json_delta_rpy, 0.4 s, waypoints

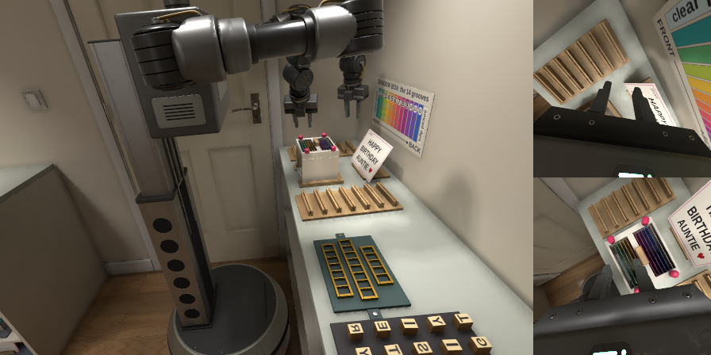R 390 136 221, 14 47 -87, 96 -27 1, 38. L 621 272 197, 12 11 -99, 71 -71 1, 38. Base. Camera 235 -813 515, 0 88 -47, 100 -4 -8

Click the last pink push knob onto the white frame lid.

{"right": {"position": {"x": 0.5, "y": -52.6, "z": 13.6}, "rotation": {"roll": -0.2, "pitch": 0.2, "yaw": 0.1}}, "left": {"position": {"x": -0.2, "y": 0.3, "z": 0.1}}}
